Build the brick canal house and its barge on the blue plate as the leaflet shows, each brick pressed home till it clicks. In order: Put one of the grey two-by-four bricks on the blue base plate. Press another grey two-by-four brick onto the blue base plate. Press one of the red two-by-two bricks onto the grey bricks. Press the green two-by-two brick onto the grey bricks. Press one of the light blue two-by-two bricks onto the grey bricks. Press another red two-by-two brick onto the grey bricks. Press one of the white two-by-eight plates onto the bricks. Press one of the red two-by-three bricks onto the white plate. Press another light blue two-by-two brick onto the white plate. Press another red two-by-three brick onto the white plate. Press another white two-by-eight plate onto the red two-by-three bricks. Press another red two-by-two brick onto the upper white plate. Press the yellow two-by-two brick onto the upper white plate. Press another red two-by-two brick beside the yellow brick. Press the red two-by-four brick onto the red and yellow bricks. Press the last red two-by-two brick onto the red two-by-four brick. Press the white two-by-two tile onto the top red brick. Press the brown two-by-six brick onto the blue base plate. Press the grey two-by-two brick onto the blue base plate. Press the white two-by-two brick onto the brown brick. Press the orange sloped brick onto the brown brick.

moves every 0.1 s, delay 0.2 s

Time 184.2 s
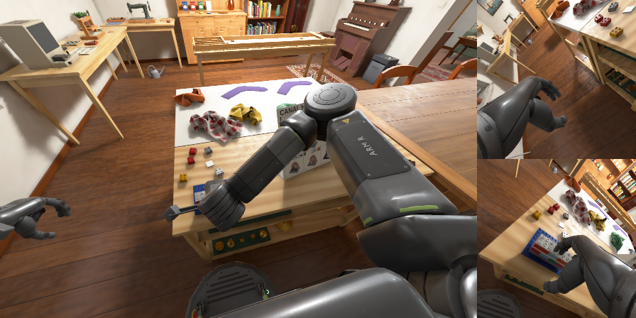C549 R485620311497600499477501597071t515504624i524589625m507590625r490541566l478539560e553547330 L379612293500600500514500401042t515482624i524425625m507425626r490459566l479461560e372543194 E487546

R501497501
R502492500m500499501
R501491500500500500500m500499500
hold
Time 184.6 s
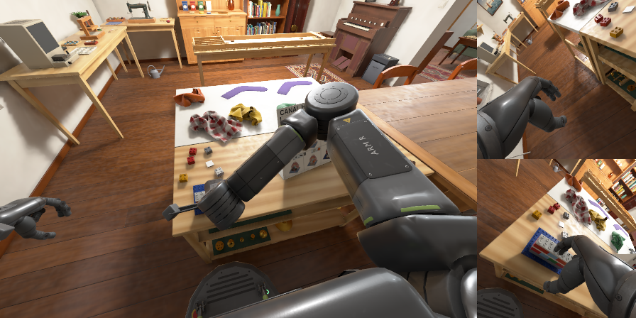C549 R485619311498600497478502597071t515504624i524589625m506590626r490541566l478539560e554546330 L379612293500600500514500401042t515482624i524425625m507425626r490459566l479461560e372543193 E487546

R501498500
hold
hold
R501500500
R502502499501500499500
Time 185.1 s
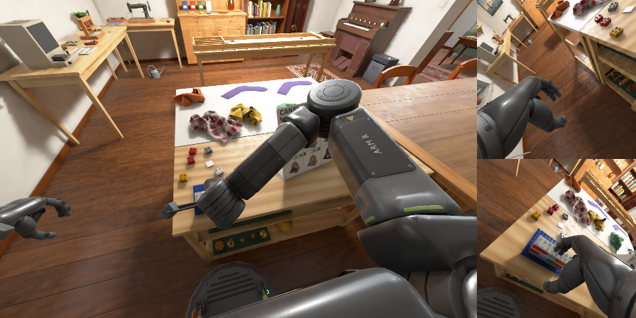C549 R485618311498600498477502597070t515504624i524589625m506589626r490541566l478539560e554545330 L379612293500600500514500401042t515482624i524425625m507425626r490459566l479461560e372543194 E487546

R502505498501500498500
R502506497501500498500
R502505498
R501503500
R501501502
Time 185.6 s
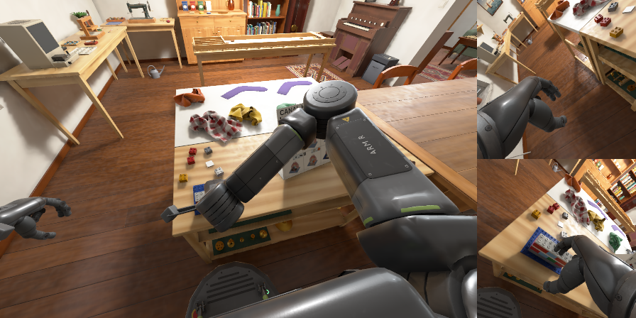C549 R486620310500600499478501597070t515504624i524589625m506589626r490541566l478539560e552546330 L379612293500600500514500401042t515482624i524425625m507425626r490459566l479461560e372543194 E487546

R500500502
R500500500
R501499499
R503499500
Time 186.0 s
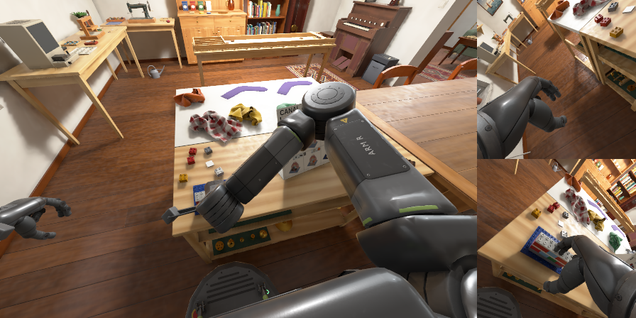C549 R485620310500600499478501597070t515504624i524589625m506589625r490541566l478539560e552546330 L379612293500600500514500401042t515482624i524425625m507425626r490459566l479461560e372543194 E487546

R502499501
R500501500
R500507500498500500500
R501512500496500499500
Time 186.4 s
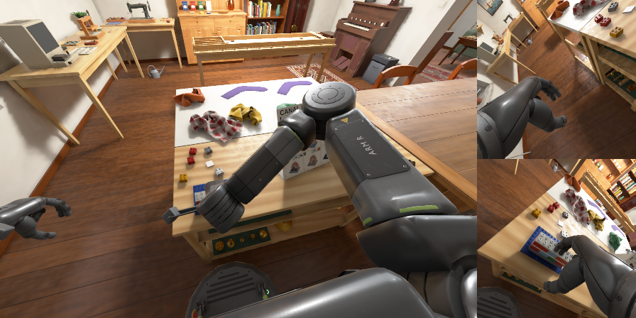C549 R486620310500600499478501597070t515504624i524589625m506589625r490541566l478539560e552546330 L379612293500600500514500401042t515482624i524425625m507425626r490459566l479461560e372543194 E487546

R502515500495500498500
R502518500494500498500m500502500
R502520500493500497500i501500501
R503521499
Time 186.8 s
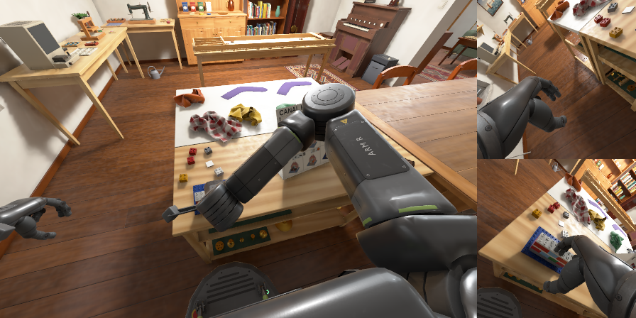C549 R485621311499600499478501598069t515504624i523589624m506587625r490541566l478539560e552547331 L378612293500600500514500401042t515482624i524425625m507425626r490459566l479461560e371543195 E487546

Ri502501502m500504501
R503519498493499496500m501505501
R503512498495499496500
R503504498498499497500i503501502m501506501
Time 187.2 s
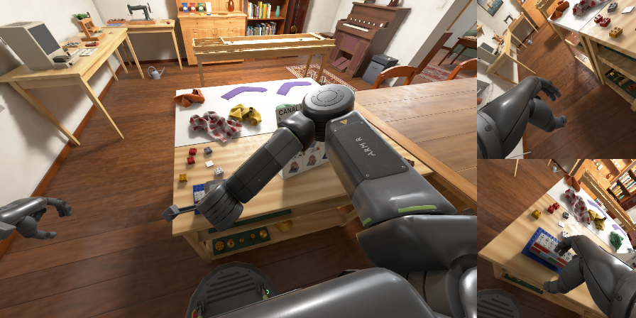C549 R484621312498600499478500598068t515504624i522588624m506587625r490541566l478539560e552548332 L378612293500600500514500401042t515482624i524425625m507425626r490459566l479461560e371544195 E487546

R502497499
R501492501498500498500i502500501
R502493498
R503499494i499500499m499498499
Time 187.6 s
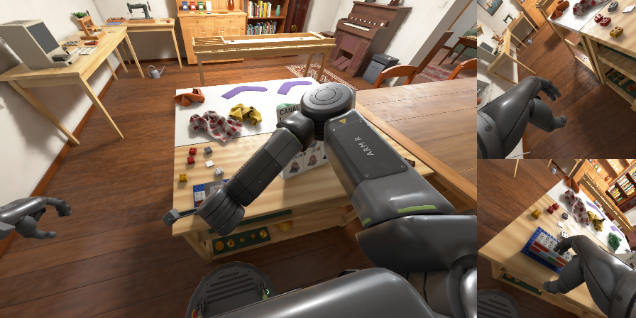C549 R486619310500600500478500598072t515504624i525590626m507592626r490541566l478539560e552546330 L379612293500600500514500401042t515482624i524425625m507425626r490459566l479461560e372543193 E487546

R502509495497499499500m499497499
R501516498495499499500
R501516500495500499500i499500500
R501511501496501500500
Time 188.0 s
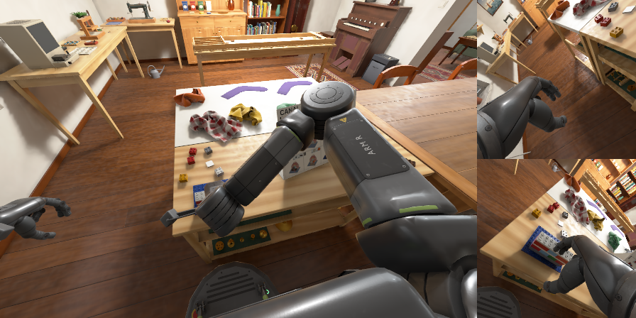C549 R486621308501600497477503597071t515504624i524589625m506590625r490541566l478539560e552548330 L379612293500600500514500401042t515482624i524425625m507425626r490459566l479461560e372543194 E487546

R501506500
R502502499499500500500m501501501
R502496499502499500500
R501488500504500501500
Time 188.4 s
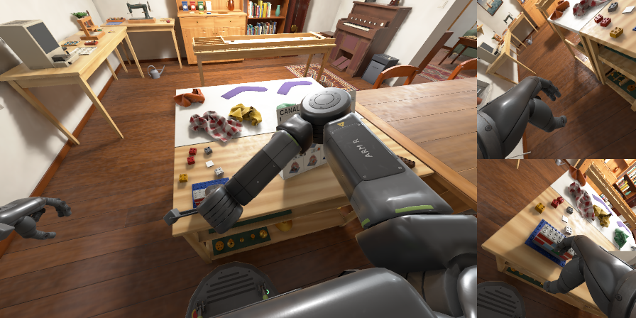C549 R486625308501600494478506597070t515504624i524589626m506589624r490541566l478539560e552549331 L379612293500600500514500401042t515482624i524425625m507425626r490459566l479461560e372543194 E487546

R500483501504500501500m500499500
R500485502
R499492508
R499500512
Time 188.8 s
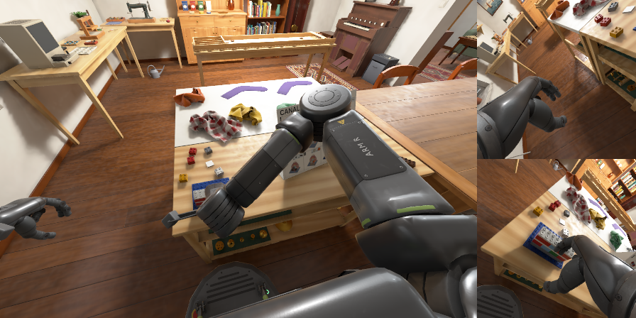C549 R486619309501600499477501597070t515504624i524589626m507589625r490541566l478539560e551546330 L379612293500600500514500401042t515482624i524425625m507425626r490459566l479461560e372543194 E487546

R499510510498500500500
R500517504496500500500
R501516500496500499500
R502519498494500498500
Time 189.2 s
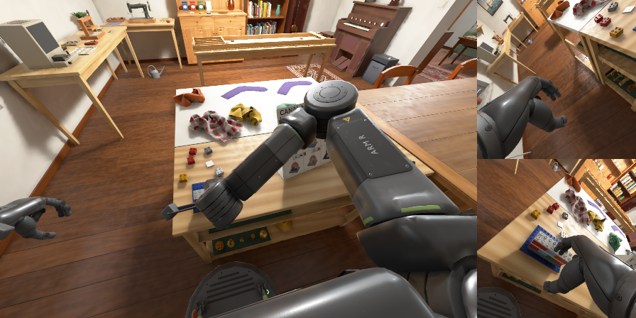C549 R485621312500600498477502597069t515504624i523588625m507589625r490541566l478539560e553546330 L379612293500600500514500401042t515482624i524425625m507425626r490459566l479461560e372543194 E487546

R502519499494500497500
R503518499i502501501
R503511498497500497500
R503503498499500497500i503502501
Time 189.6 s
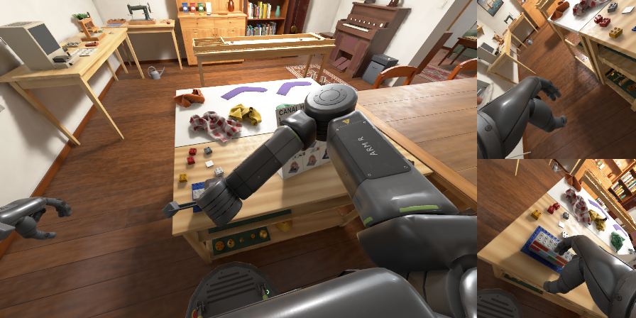C549 R484621314498600498478501598069t515504624i522588624m506588625r490541566l478539560e553547332 L378612293500600500514500401042t515482624i524425625m507425626r490459566l479461560e371544195 E487546

R502496499499499498500
R501490501
R501490500
R502495500i499500500
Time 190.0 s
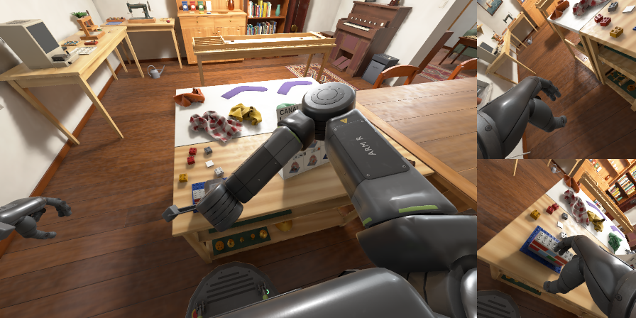C549 R485620312500600500477500597070t515504624i525590625m507589625r490541566l478539560e553545330 L379612293500600500514500401042t515482624i524425625m507425626r490459566l479461560e372543193 E487546

Ri499499500
hold
R500500502t500503500i499498500m500497500
R498500508t500508500i500493500m500492500
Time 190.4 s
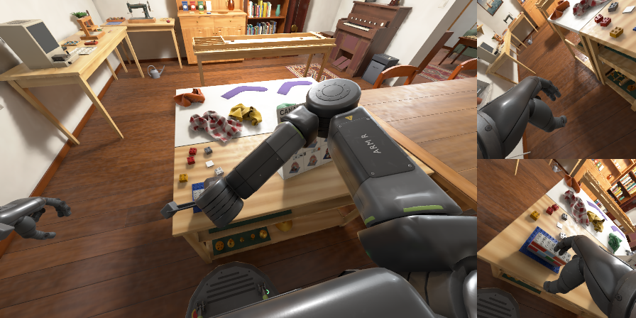C549 R485618312500600499477501597070t515504624i524589625m507589625r490541566l478539560e553545330 L379612293500600500514500401042t515482624i524425625m507425626r490459566l479461560e372543194 E487546

R495500515t500503500i500498500m500497500
R493500521t500512500i500494500m500495499r500500499l500500499
R492500523t500501500i500498500m500498500r499500500l501500500
R493500521t500504500i500495500m500495500
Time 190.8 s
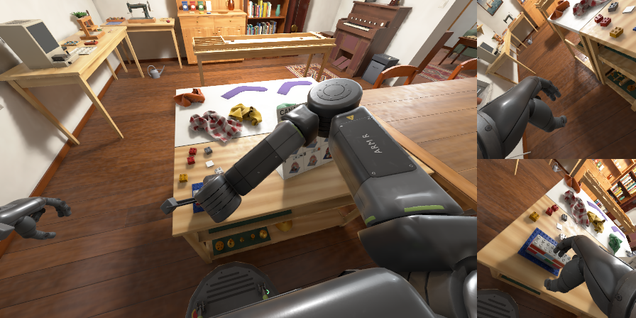C549 R483618316500600498477502597060t515509624i524585626m507584625r490541566l478539560e555544330 L379612293500600500514500401042t515482624i524425625m507425626r490459566l479461560e372543194 E487546

R495500516t500500499i500499500m500499501r500500501
R498500510t501518497i499491499m500492498r500500499l500500499
R500500504t500501500i500498500m500498500r500499500l499500500
Rt500508499i500495499m500495499r500500499l500500499
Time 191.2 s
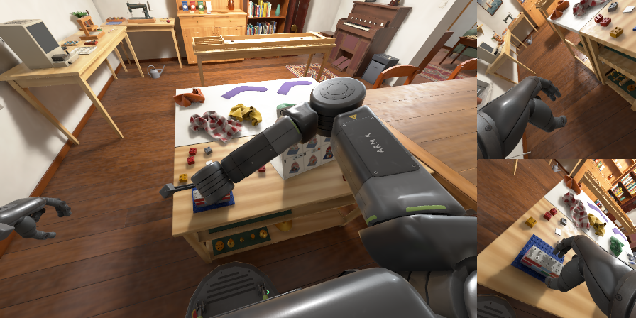C549 R480618324500600498477502597046t515518624i524579625m506579625r490541566l479539559e556544330 L379612293500600500514500401042t515482624i524425625m507425626r490459566l479461560e372543193 E487546

Rt499493501i500501500m500502501r500500501l500500501
R501499500
hold
R501500499t500499500i500500501m500499500
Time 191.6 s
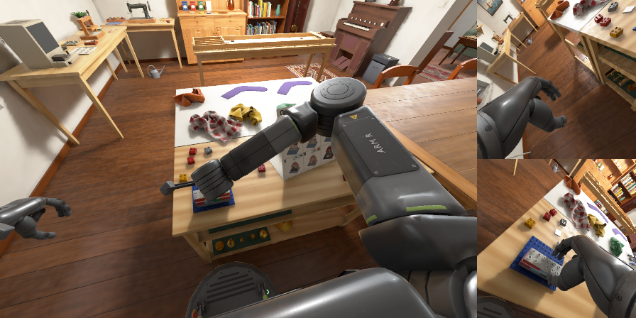C549 R480619325500600499477502597041t515520624i523576625m506576625r490540566l478539559e556544330 L379612293500600500514500401042t515482624i524425625m507425626r490459566l479461560e372543194 E487546

R503501491501500500500i500499500m500499500
R504503483
R503504487
R502505495
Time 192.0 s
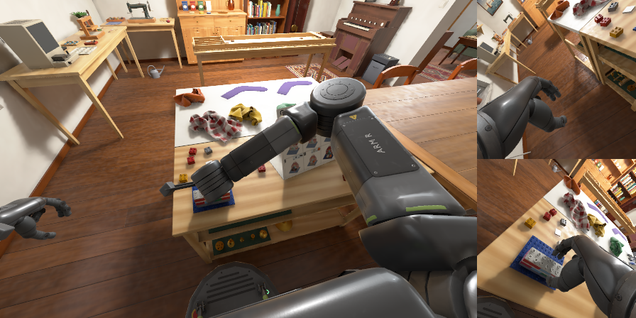C549 R481619321500600499477501597044t515517624i523576625m506577625r490540566l478539560e554545330 L379612293500600500514500401042t515482624i524425625m507425626r490459566l479461560e372543193 E487546

R501509500499500500500
R501513500497500499500
R502517499496499499500i501502501
R502519498495499498500m500502501
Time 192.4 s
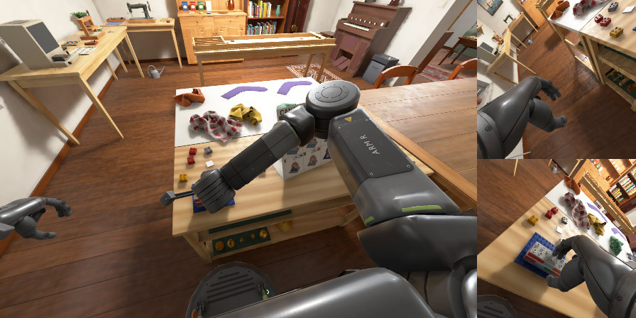C549 R481620321500600500477500597043t515517624i523574624m506575624r490540566l478539560e554546330 L379612293500600500514500401042t515482624i524425625m507425626r490459566l479461560e372543194 E487546

R503518496i501503502m500502502
R503517496m500503502
R503510496497500498500i502504502
R503502495498500498500m500503502
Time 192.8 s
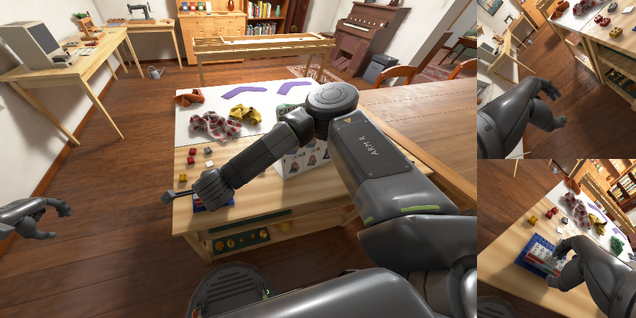C549 R480621322499600500477500597043t515517624i523574624m506575624r490540566l478539560e553547331 L378612293500600500514500401042t515482624i524425625m507425626r490459566l479461560e371543195 E487546

R502496498499499499500i502504501m500502502
R501491500i501502501
R501491501i499499500m500499500
Rm500498499
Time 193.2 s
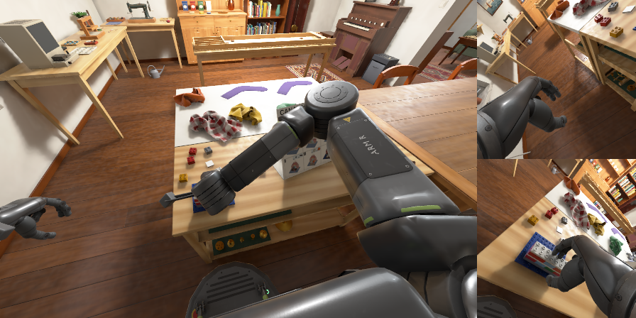C549 R481620320500600501477499597046t515517624i525579626m506578626r490540566l478539560e554545330 L379612293500600500514500401042t515482624i524425625m507425626r490459566l479461560e372543193 E487546

R501498500i499498499
hold
R501500500
R503502494
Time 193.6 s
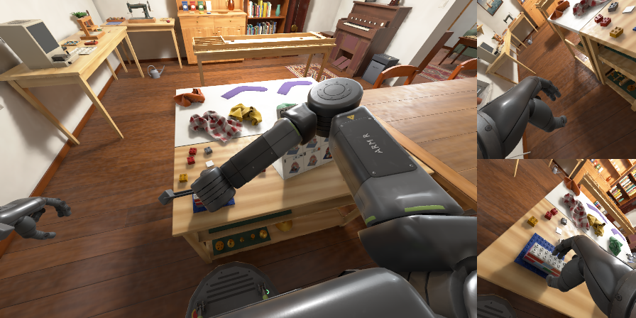C549 R481618320500600500477500597045t515517624i524577626m506577626r490540566l478539560e554544330 L379612293500600500514500401042t515482624i524425625m507425626r490459566l479461560e372543194 E487546

R504505488
R503506490
R502506496
R502508500499500500500
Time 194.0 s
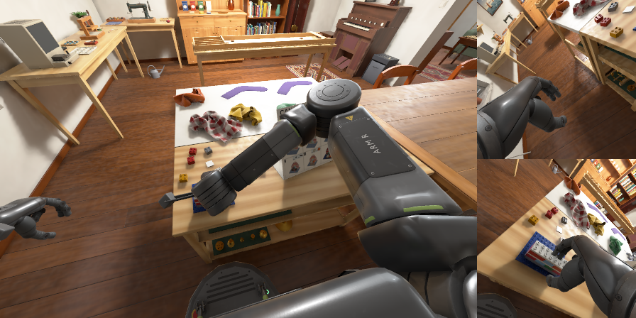C549 R482619317500600500477500597045t515517624i524577625m506577626r490540566l478539560e553546330 L379612293500600500514500401042t515482624i524425625m507425626r490459566l479461560e372543193 E487546

R501512500497500499500
R502515499496500499500
R502518498495500498500
R503518498m501503501
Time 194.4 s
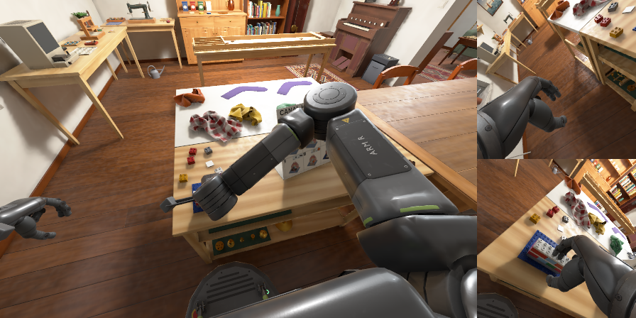C549 R482621317500600500477500597043t515517624i523575625m506575624r490540566l478539560e553547331 L379612293500600500514500401042t515482624i524425625m507425626r490459566l479461560e372543194 E487546

R503516497
R503510496497499498500i501503502m501504502
R503502496499499499500m501504502
R502495498i501502502m501504502
